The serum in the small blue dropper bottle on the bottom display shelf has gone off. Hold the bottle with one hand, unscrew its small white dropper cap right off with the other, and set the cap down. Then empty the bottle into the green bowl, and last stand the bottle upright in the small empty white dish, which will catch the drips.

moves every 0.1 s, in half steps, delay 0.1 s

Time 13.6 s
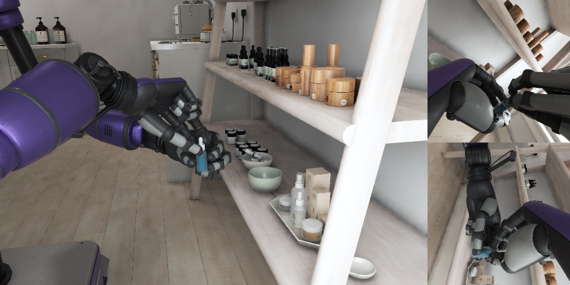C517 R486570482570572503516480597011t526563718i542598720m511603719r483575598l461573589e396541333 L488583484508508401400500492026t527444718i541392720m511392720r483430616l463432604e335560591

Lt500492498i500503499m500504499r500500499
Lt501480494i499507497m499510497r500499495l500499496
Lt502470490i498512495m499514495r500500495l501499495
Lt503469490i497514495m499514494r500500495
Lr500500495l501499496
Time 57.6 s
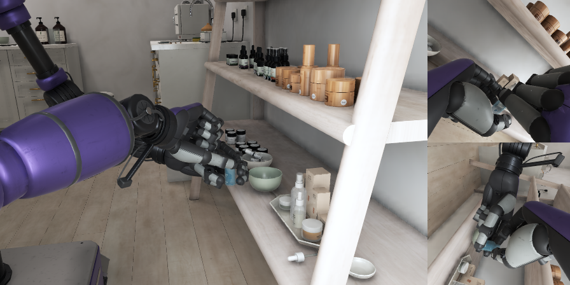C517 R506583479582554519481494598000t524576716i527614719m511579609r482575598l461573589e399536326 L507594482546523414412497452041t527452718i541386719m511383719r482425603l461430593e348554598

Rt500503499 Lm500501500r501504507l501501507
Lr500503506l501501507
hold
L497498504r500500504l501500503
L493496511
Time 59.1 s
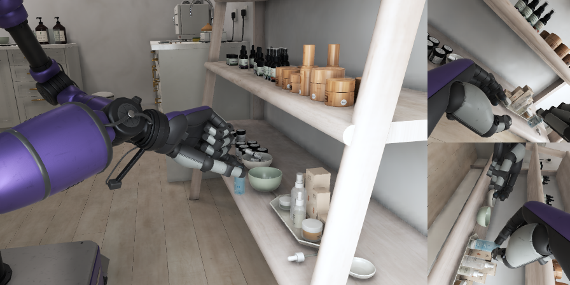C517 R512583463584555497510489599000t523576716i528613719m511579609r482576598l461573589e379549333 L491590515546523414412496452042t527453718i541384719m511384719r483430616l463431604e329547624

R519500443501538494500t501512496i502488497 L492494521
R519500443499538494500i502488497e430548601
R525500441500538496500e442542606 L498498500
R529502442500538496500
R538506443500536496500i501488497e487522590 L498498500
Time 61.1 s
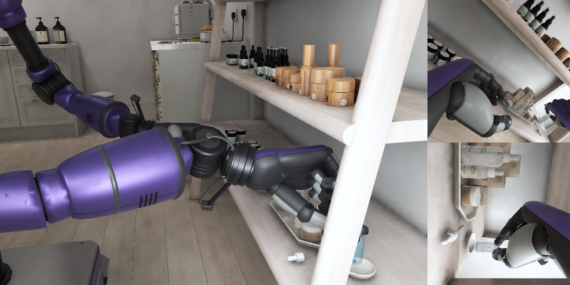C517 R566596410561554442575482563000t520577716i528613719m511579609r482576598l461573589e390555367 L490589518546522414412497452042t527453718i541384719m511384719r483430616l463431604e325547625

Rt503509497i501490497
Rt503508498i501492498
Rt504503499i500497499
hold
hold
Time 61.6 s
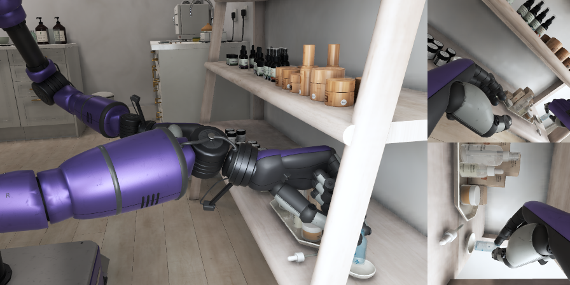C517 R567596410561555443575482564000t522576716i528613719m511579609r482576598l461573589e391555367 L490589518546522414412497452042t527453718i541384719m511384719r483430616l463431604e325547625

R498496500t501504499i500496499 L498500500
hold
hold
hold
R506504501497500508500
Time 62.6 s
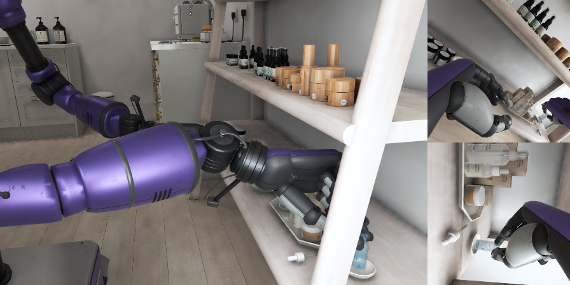C517 R568600410557558441576490564000t523577716i528613718m511579609r482576598l461573589e397553368 L490589518546522414412497452042t527453718i541384719m511384719r483430616l463431604e324547624

R498506498t501503499i500496499
R498504500
R498504500
R498502500
hold
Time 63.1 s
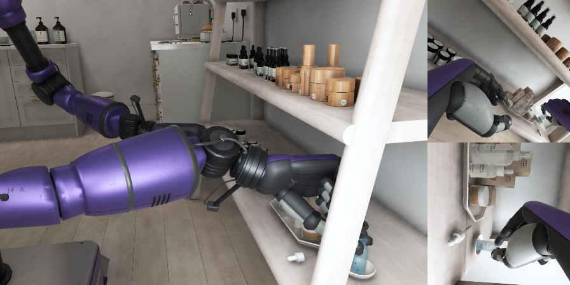C517 R568602410557558442576489564000t523576716i528613718m511579609r482576598l461573589e396553368 L490589518546522414412497452042t527453718i541384719m511384719r483430616l463431604e324547624

hold
hold
Rt500502500i500498500
Rt500499500i500499500l500500501
Rt500499500i500501500l500500501
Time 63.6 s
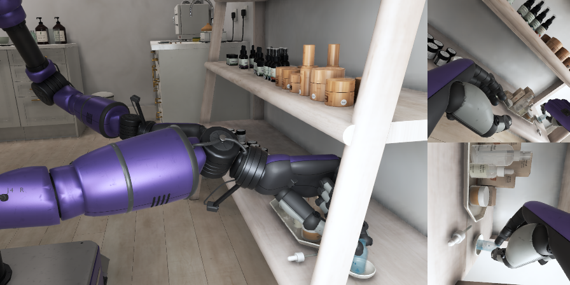C517 R568602410557558442576489564000t523575717i527614719m511579609r482576598l461573589e396553368 L490589518546522414412497452042t527453718i541384719m511384719r483430616l463431604e324547624

Rt500497500i500503500l501500500
Rt500496500i500504500l501500500
Rt501487500i500509500m500499505r500499503l501499503
Rt502476501i499509501m500499510r500500506l502497508
Rt503479501i499506501m500499510r500498507l501498505
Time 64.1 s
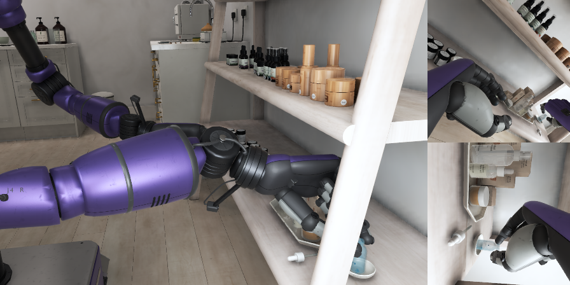C517 R568602410557558442576489564014t524561717i527623719m511578615r482575601l461571593e396553368 L490589518546522414412497452042t527453718i541384719m511384719r483430616l463431604e324547624

Ri499500500m499500511r501494508l502496506
Rt502495500i500496500m499499509r500496507l502497506
R502496502t501498500i500494500m500500504r500501506
R509496507i500493500m500500504r500501506l501500503
R509496509m500500503r500500504l501500503
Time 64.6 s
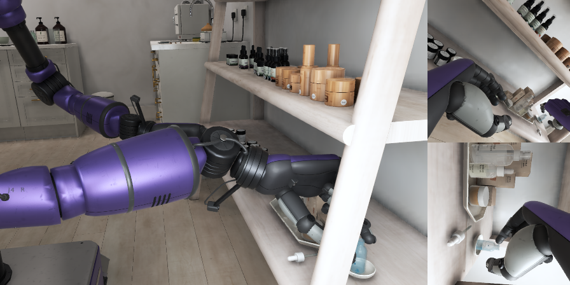C517 R569602410557558442576489564026t526547718i527621720m511577626r483572612l463567601e396553368 L490589518546522414412497452042t527453718i541384719m511384719r483430616l463431604e324547624

R503496506l500501502
R493490507m500500502r500499501l500501502
R480484519
R463480531
R446480537
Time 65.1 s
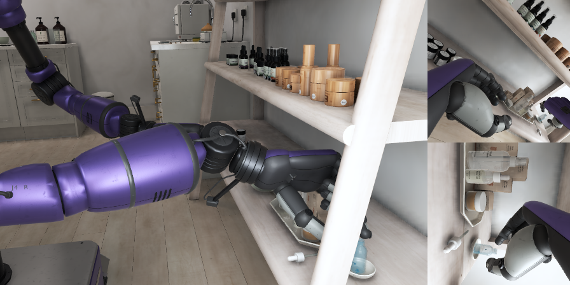C517 R567600414558558443575489565024t526547718i527618719m511576630r483570616l462568604e397553370 L490589518546522414412497452042t527453718i541384719m511384719r483430616l463431604e324547624

R433484532e473514511
R424486517e464516500
R420490502e457516493
R419492494e455514491
R420488491e457512491
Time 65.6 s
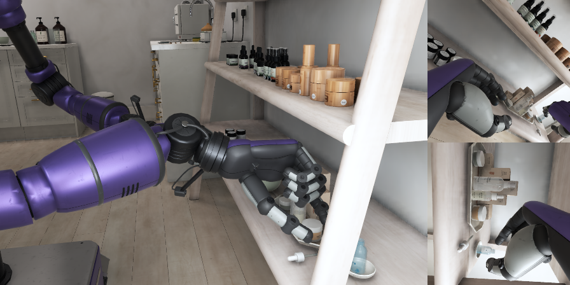C517 R547596420558558444575488565024t526547718i527618719m511576630r483570615l463568604e383558367 L490589518546522414412497452042t527453718i541384719m511384719r483430616l463431604e324548624

R422482491e459510491
R422478489e461508493
R424474487m499500500e463506490
R432474486e469506494
R444478489e480504500
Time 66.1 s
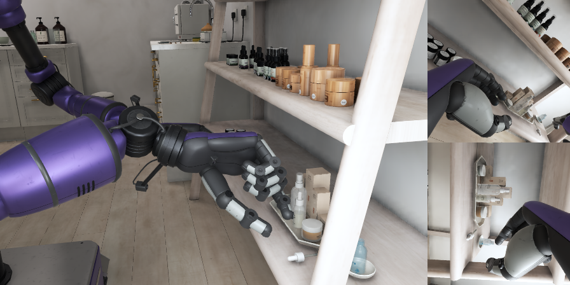C517 R526590417559558444574488566024t526547718i527617719m511576630r483570615l463568604e367561358 L490589518546522414412497452042t527453718i541384719m511384719r483430616l463431604e324547624

R459486491
R469488492i501500500
R479494494m499500500
R492496497
hold
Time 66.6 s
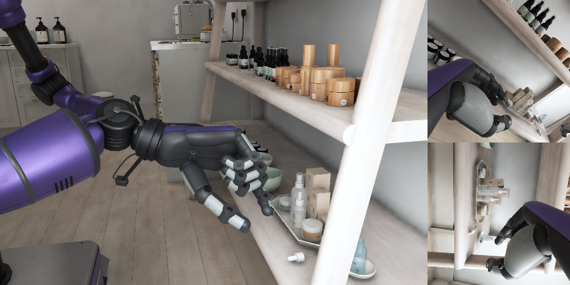C517 R517587416558558443575489565024t526547718i528617719m510576630r483570615l463568604e359561355 L490589518546522414412497452042t527453718i541384719m511384719r483430616l463431604e324547624

R500498500
Rm499500500
hold
Rm499500500
R498500498i501500500m498500500
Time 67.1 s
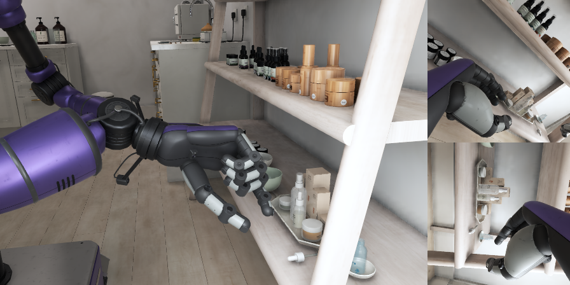C517 R517587415557558442576489564024t526547718i529617719m509576630r483570615l463568604e359561356 L490589518546522414412497452042t527453718i541384719m511384719r483430616l463431604e324547624

hold
Ri501500500
hold
R498498500m499500500
hold
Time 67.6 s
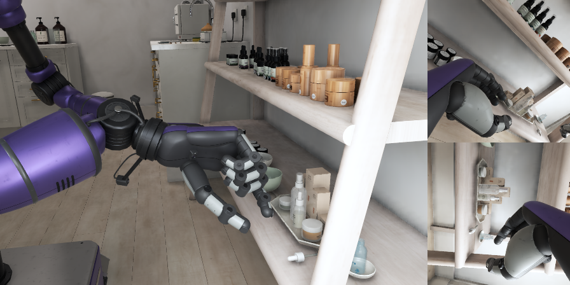C517 R517587415557558442576489564024t526547718i531617720m508576630r483570615l463568604e359561356 L490589518546522414412497452042t527453718i541384719m511384719r483430616l463431604e324547624

Ri501500500m499500500
Rm498500500
hold
hold
Rm499500500
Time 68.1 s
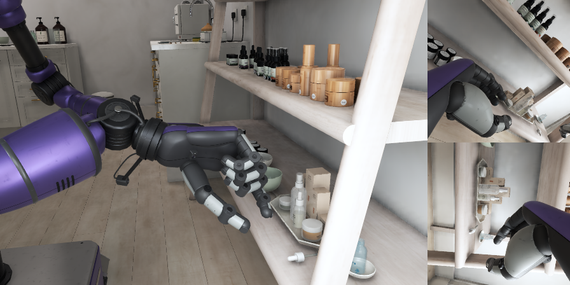C517 R517587415557558442576489564024t526547718i533617720m506576630r483570615l463568604e359561356 L490589518546522414412497452042t527453718i541384719m511384719r483430616l463431604e324547624

Ri500501500m498500500
Ri501500500
Rm498500500
Rm498500500
Ri500501500
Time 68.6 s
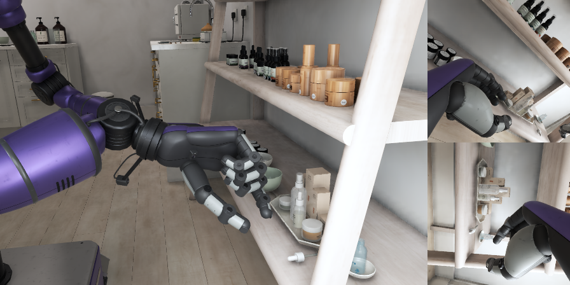C517 R517587415557558442576489564024t526547718i535616720m504576630r483570615l463568604e359561356 L490589518546522414412497452042t527453718i541384719m511384719r483430616l463431604e324547624

hold
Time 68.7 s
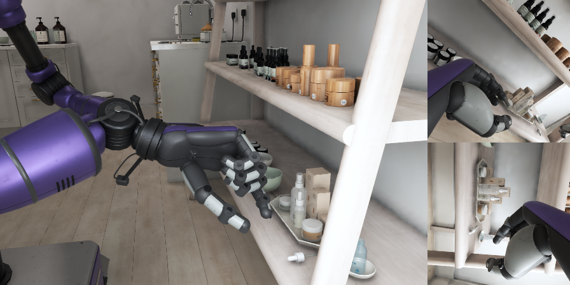C517 R517587415557558442576489564024t526547718i535616720m504576630r483570615l463568604e359561356 L490589518546522414412497452042t527453718i541384719m511384719r483430616l463431604e324547624

hold
Ri499500500
done
